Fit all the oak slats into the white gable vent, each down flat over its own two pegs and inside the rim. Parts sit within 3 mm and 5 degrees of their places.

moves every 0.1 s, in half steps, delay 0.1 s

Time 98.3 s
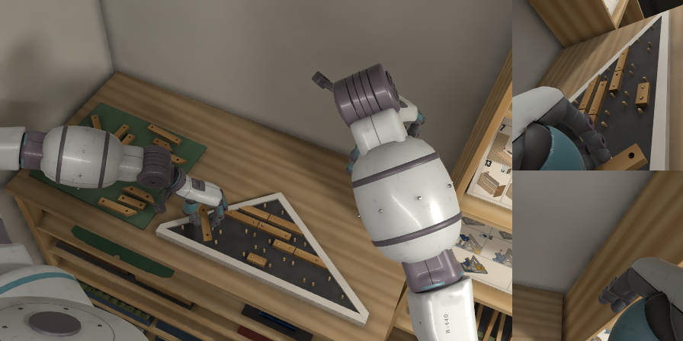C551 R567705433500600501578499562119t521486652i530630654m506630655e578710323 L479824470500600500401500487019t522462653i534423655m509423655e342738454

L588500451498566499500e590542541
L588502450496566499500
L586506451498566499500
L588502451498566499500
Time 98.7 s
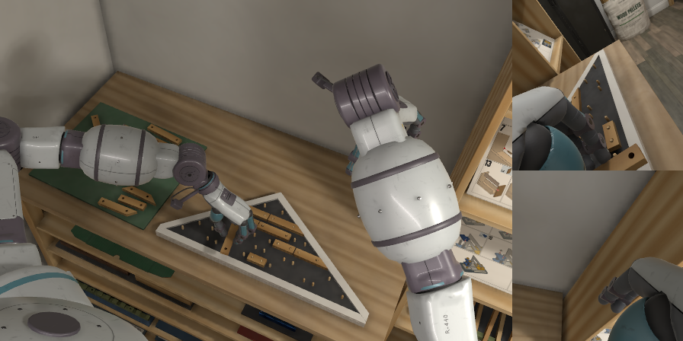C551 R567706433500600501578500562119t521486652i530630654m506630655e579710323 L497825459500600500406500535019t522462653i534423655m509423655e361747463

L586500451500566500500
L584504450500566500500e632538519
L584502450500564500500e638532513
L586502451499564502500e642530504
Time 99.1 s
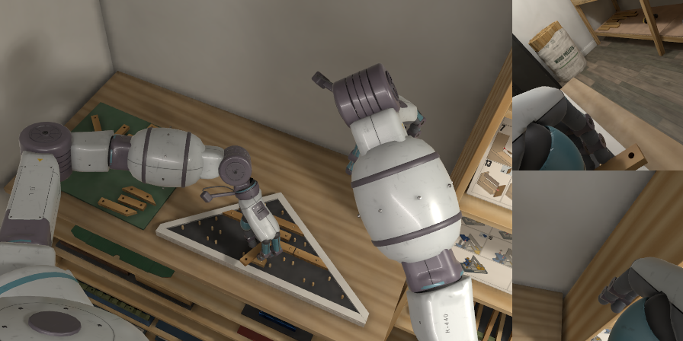C551 R567705433500600501578499562119t521486652i530630654m506630655e578710323 L518825448501600499438501579019t522462653i534423655m509423655e394758469

L584506450499566502500e648528497
L586504451500566500500e651522487
L586504451500564500500e651516477
L586500451500564500500e652508467
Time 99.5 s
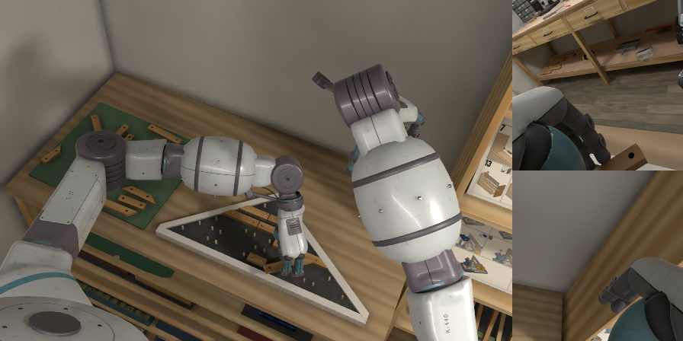C551 R567705433500600501578499562119t521486652i530630654m506630655e578710323 L536826437500600499482501598019t522462653i534423655m509423655e425763467

L582502450502564501500e650504458
L575502454502560501500e637500454
L567502460502552501500e618496454
L552500471502540501500e592492459
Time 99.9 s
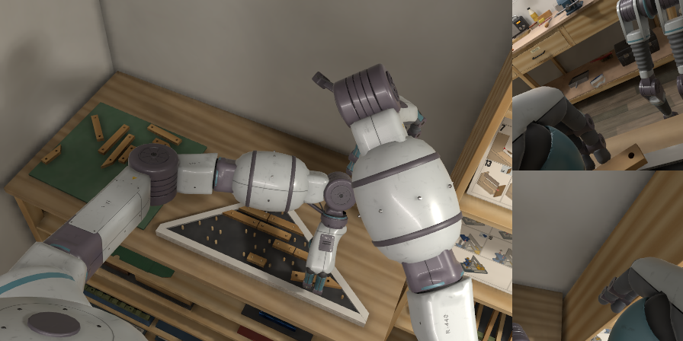C551 R567705433500600501578499562119t521486652i530630654m506630655e578710323 L551826428500600498522502598019t522462653i534423655m509423655e448764460

L539500478502530501500e569494467
L524500488502520501500
L513502491502512501500
L507500498
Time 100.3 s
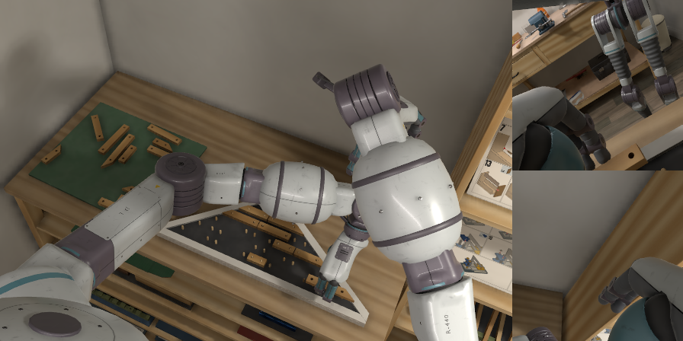C551 R567705433500600501578499562119t521486652i530630654m506630655e579710323 L559827424499600499542501591019t522462653i534423655m509423655e465763453

L504498499
hold
hold
hold
L502504507498502501500
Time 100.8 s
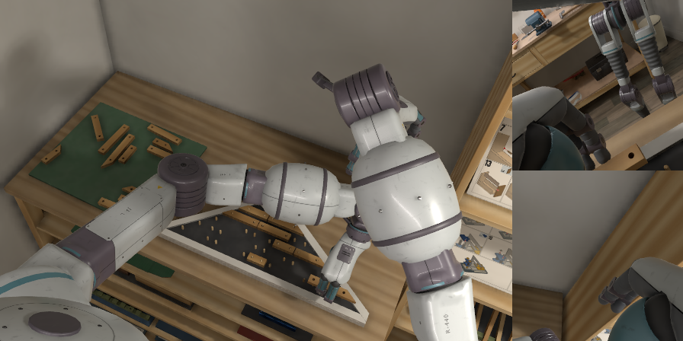C551 R567705433500600501578499562119t521486652i530630654m506630655e578710323 L559826424500600499542501591019t522462653i534423655m509423655e466763452

L503508511495504503500
L505512512495504503500
L505516512495502503500
L504520509
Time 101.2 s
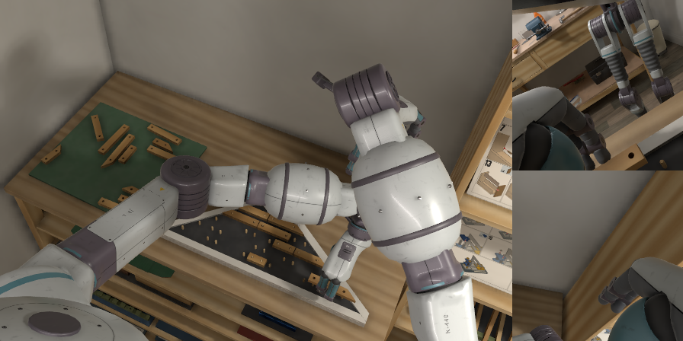C551 R567705433500600501578499562119t521486652i530630654m506630655e578710323 L560828425498600497544504590019t522462653i534423655m509423655e468763451

L501524502
L500520500
L500514500
L500510500
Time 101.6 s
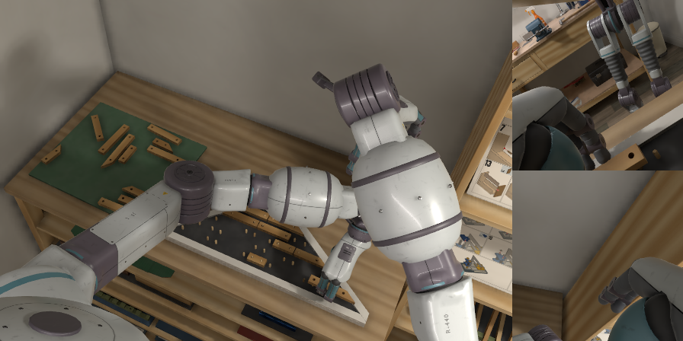C551 R567705433500600501578499562119t521486652i530630654m506630655e579710323 L560833426497600495545506589019t522462653i534423655m509423655e469766449

L500510500
L500510500
L500508500
L500506500
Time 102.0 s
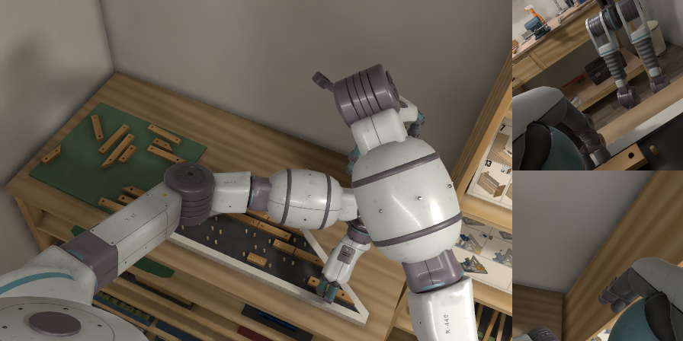C551 R567705433500600501578499562119t521486652i530630654m506630655e579710323 L560835426497600495545505589019t522462653i534423655m509423655e469767449

L500506500
hold
hold
hold
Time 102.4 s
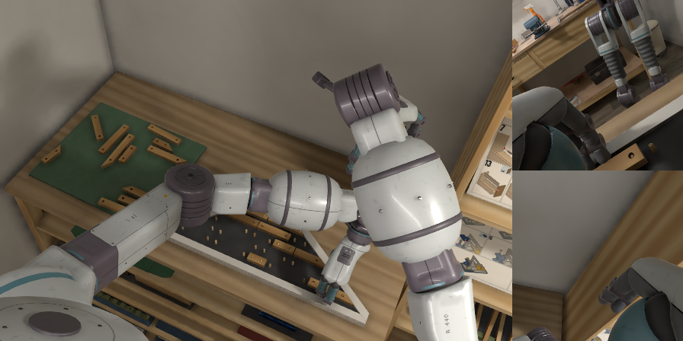C551 R567705433500600501578499562119t521486652i530630654m506630655e579710323 L560836426497600495544505589019t522462653i534423655m509423655e469767449

L500498500t500498500m500502499
Lt500499500i500501500m500501500
L500496500t500500499i500499500m500499500
L500496500t500500499
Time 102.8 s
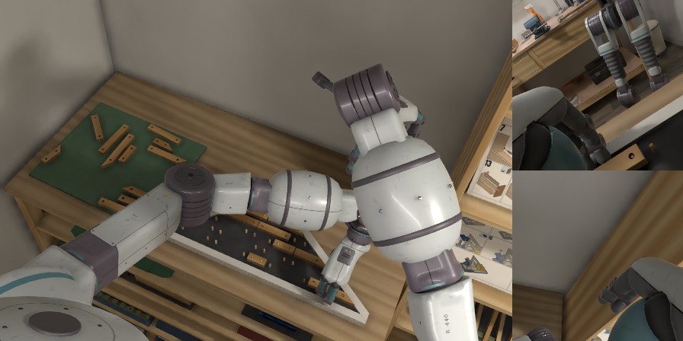C551 R567705433500600501578499562119t521486652i530630654m506630655e579710323 L560835426497600495544505589020t522463653i534423655m509423655e469767449

L500490500t500501500i500499500m500499500
L500484500i500499500m500499500e499486504
L500474500t500501500i500499500m500499500e498482506
L498468501i500497500m500497500e495482509
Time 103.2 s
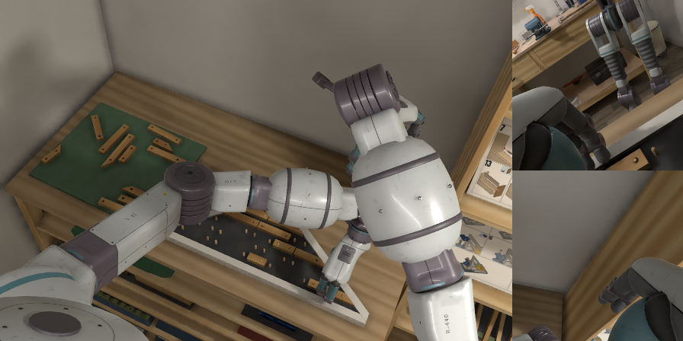C551 R567705433500600501578499562119t521486652i530630654m506630655e578710323 L560832427497600495544505589022t522464653i534421655m509421655e469765449

L486470506500492500500t500500501i500498500m500498500
L474476513500482500500t500500501
L451480528500470500500
L432486537500458500500
